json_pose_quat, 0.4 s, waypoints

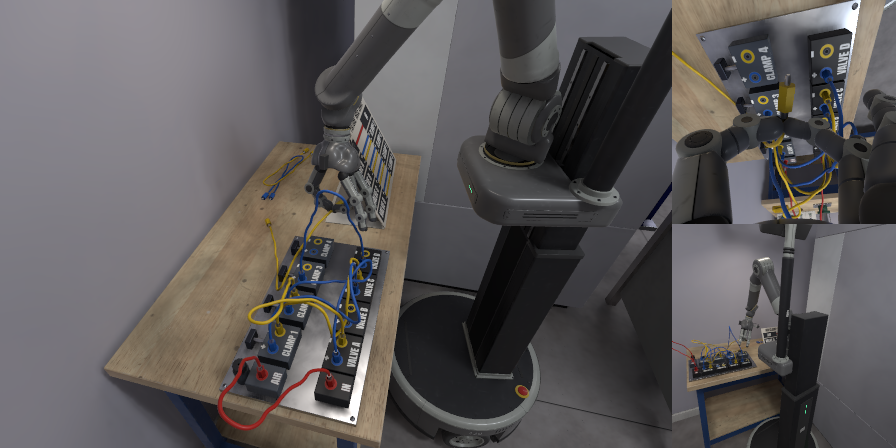R 490 98 193, 6 26 -96, -91 40 5, 0, tips 0 -13 158, 30 95 176, 0 9 161, -30 95 176. Base. Camera 430 793 747, 6 -76 -65, -100 -6 -2
{"arm": {"position": [0.490, 0.098, 0.193], "rotation": [0.095, -0.540, 0.831, 0.093], "gripper": 0.000, "thumb": [0.000, -0.013, 0.158], "index": [0.030, 0.095, 0.176], "middle": [0.000, 0.009, 0.161], "ring": [-0.030, 0.095, 0.176]}, "base": [0.000, 0.000, 0.000]}

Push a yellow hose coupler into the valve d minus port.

{"arm": {"position": [0.463, 0.116, 0.153], "rotation": [0.210, -0.510, 0.818, 0.165], "thumb": [0.000, 0.005, 0.146], "middle": [0.000, -0.020, 0.140], "ring": [-0.030, 0.094, 0.176]}}
